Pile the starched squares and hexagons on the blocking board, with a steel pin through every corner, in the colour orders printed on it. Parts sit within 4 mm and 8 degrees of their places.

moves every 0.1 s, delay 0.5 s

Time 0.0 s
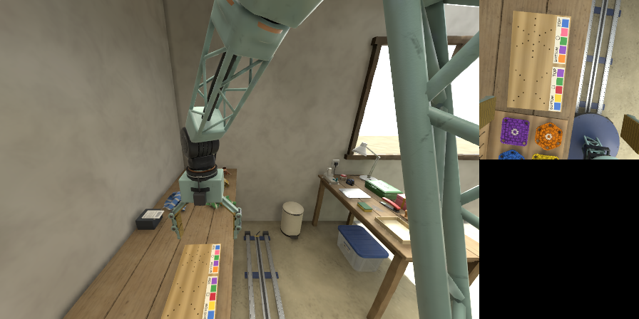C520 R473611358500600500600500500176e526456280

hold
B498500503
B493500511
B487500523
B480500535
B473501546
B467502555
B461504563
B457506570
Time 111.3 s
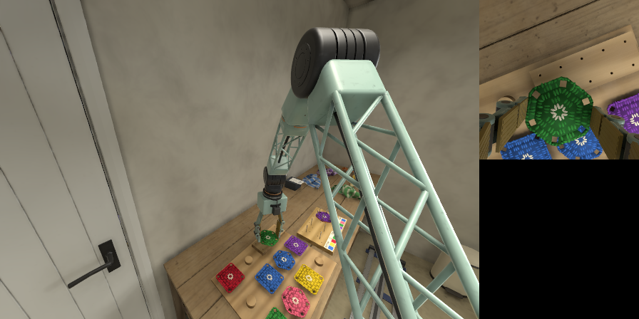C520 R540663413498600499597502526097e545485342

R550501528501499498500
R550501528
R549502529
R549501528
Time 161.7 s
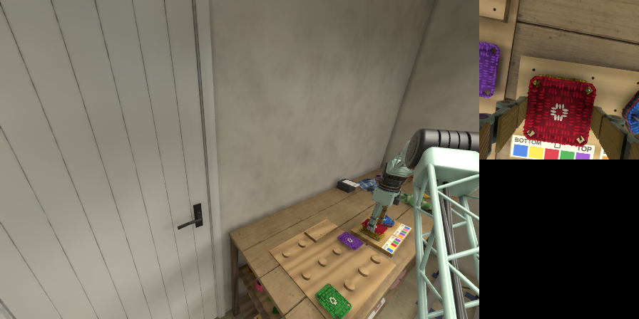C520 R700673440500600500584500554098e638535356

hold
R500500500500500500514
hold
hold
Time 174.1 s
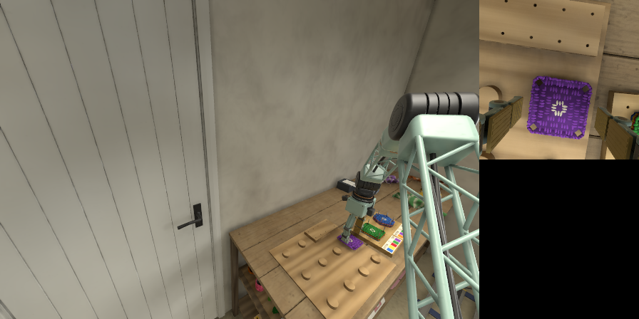C520 R658677426501600500586499551112e616511352

R500515499
R500514500
R500508500
hold
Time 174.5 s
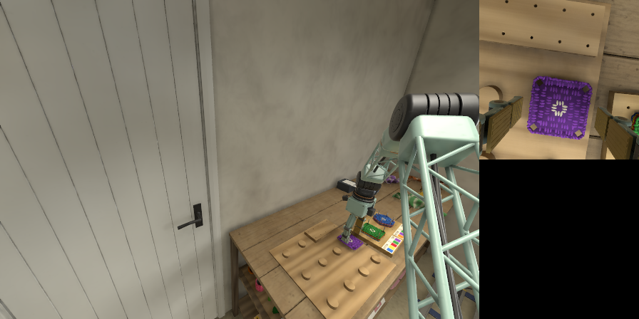C520 R658677426500600500586500551112e616511352

hold
R500500500
hold
R500500500500500500481
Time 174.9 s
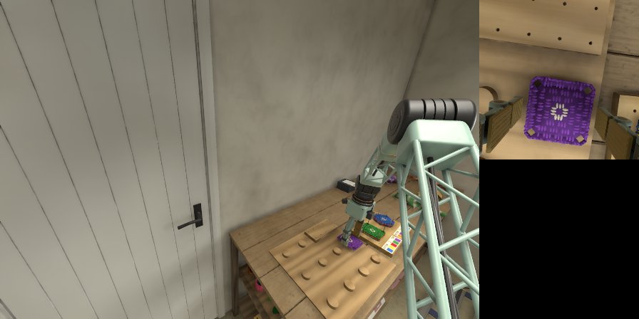C520 R658683426500600500586500551112e617514354

hold
hold
hold
hold
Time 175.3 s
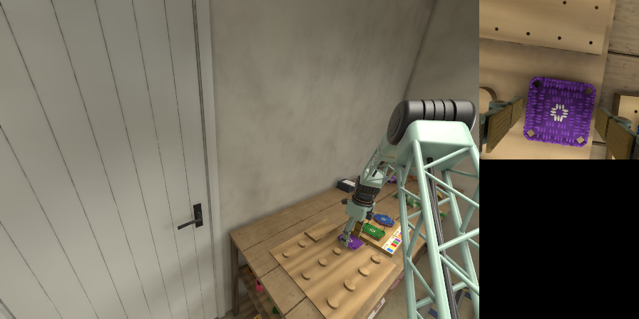C520 R658683426500600500586500551112e618515354

hold
R501493500500500500493
R502479500500500500504
R508466503
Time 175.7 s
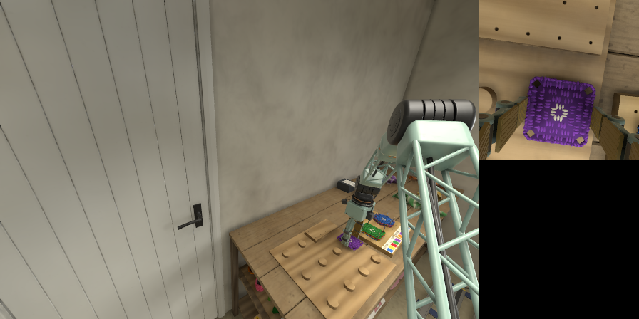C520 R658683426500600500586500551098e618515354

R520460507
R533465511499499501500
R544476514
R550487517500498500500
R552495518
R551499518501498498500
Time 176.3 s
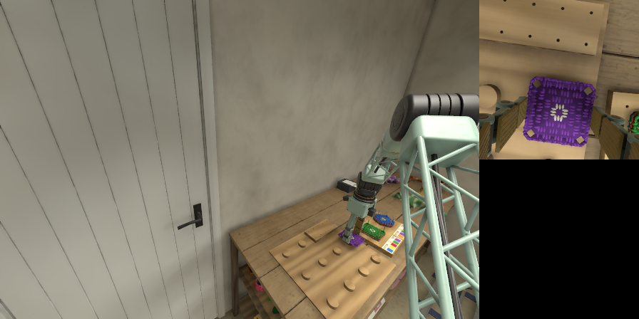C520 R660675427500600501586499551098e617511351

R549504517
R541508514502499498500
R530511510
R517510505
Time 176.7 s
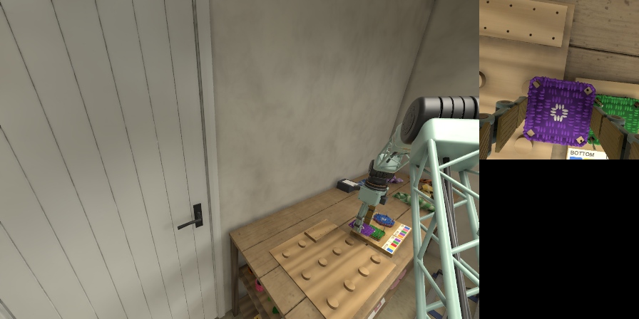C520 R676664432499600499585502552098e624515350

R507506503
hold
hold
hold
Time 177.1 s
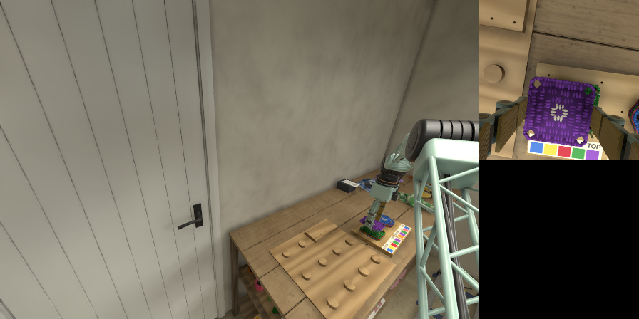C520 R696664439498600499584502554098e635528353

R500507500
R500514500
R500522500
R500523500
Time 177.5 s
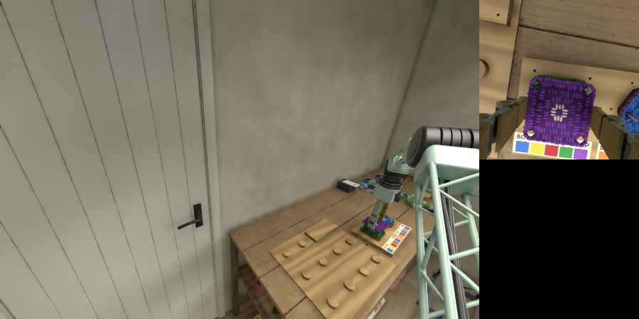C520 R700667441500600500584500554098e637532354

R500519500
R500512500
R500505500
hold
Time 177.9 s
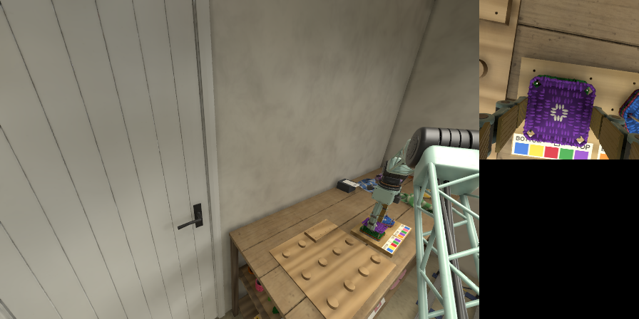C520 R700670441500600500584500554098e638533355

R499501500
hold
R500501500500500500514
hold
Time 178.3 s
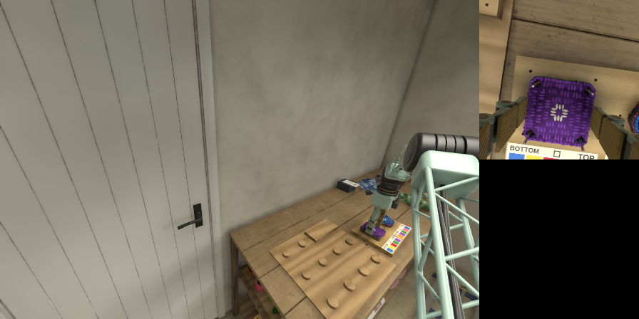C520 R700677441500600500584500554098e639537357

hold
hold
hold
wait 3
R500497500
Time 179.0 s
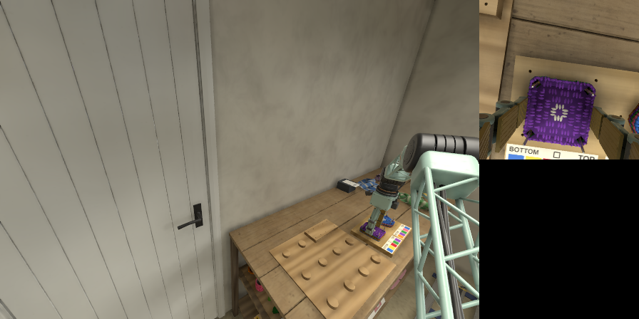C520 R700678441500600500584500554098e639537357

R500488500
R500475500
R500460500
R500450500
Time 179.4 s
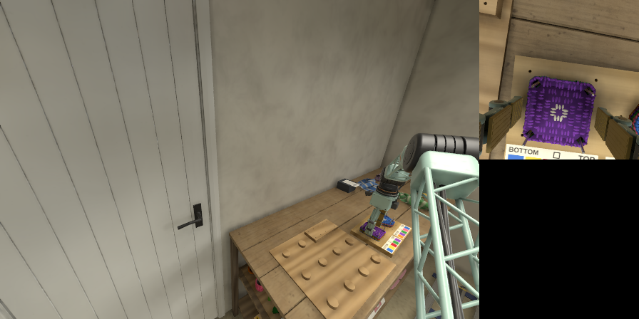C520 R700678441500600500584500554112e639537357

R500449500
R500456500
R500469500
R500479500
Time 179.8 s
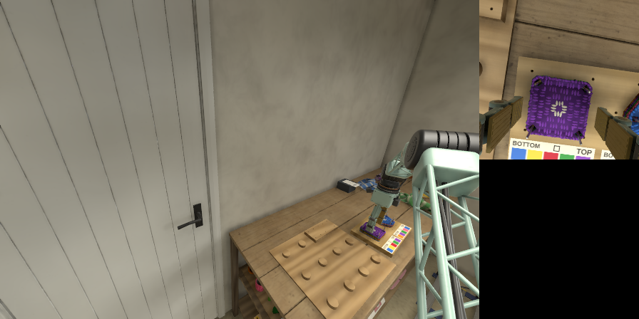C520 R700671441500600500584499554112e638534356

R500490500
hold
hold
hold
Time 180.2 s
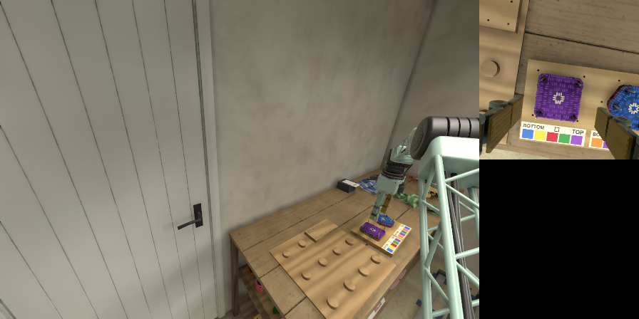C520 R700651441501600501584499554112e635525351

hold
hold
hold
hold
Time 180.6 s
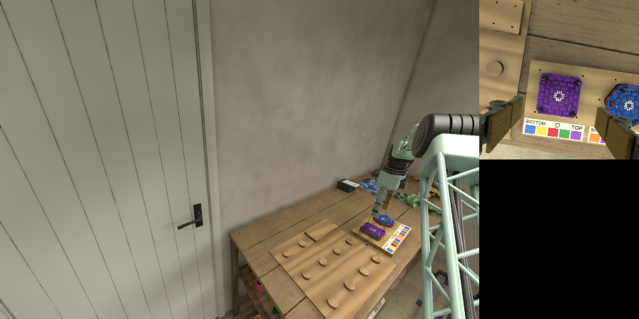C520 R700647441500600500584500554112e634523350

hold
hold
hold
hold
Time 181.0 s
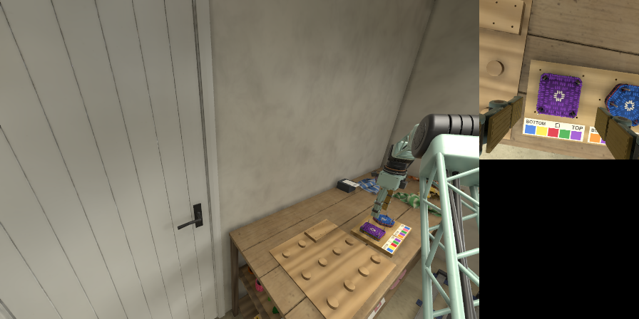C520 R700647441500600500584500554112e634523350

hold
hold
hold
hold
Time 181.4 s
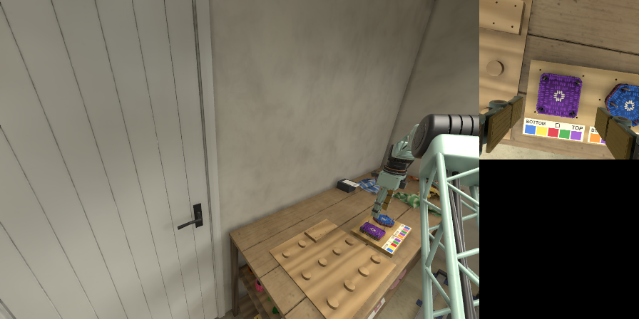C520 R700647441500600500584500554112e634523350

done
